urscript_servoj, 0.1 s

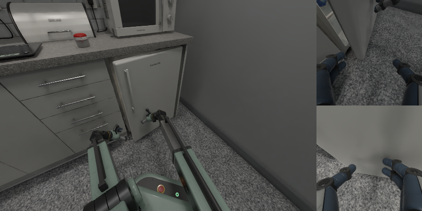R joints -31 79 206 35 -45 38, 648 305 332, 29 65 -70, 91 -41 0, 56, tips 0 -37 146, 12 36 147, -12 35 147. L joints 50 72 10 48 -67 -2, 470 411 316, 64 -29 -71, -42 -91 0, 102, tips 0 60 146, 12 -59 147, -12 -59 147. Torso joints 113. Camera 41 22 1090, 72 19 -67, 26 -97 0
servoj([-0.5407, 1.3801, 0.206, 0.6108, -0.7843, 0.6585]) # right
rq_move(142) # right
set_thumb([0.000, -0.037, 0.146]) # right
set_index([0.012, 0.036, 0.147]) # right
set_middle([-0.012, 0.035, 0.147]) # right
servoj([0.8709, 1.2565, 0.010, 0.8335, -1.1615, -0.0416]) # left
rq_move(49) # left
set_thumb([0.000, 0.060, 0.146]) # left
set_index([0.012, -0.059, 0.147]) # left
set_middle([-0.012, -0.059, 0.147]) # left
set_torso([0.113])

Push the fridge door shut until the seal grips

servoj([-0.5645, 1.3863, 0.236, 0.6093, -0.7733, 0.6716]) # right
rq_move(143) # right
set_index([0.012, 0.035, 0.147]) # right
rq_move(48) # left
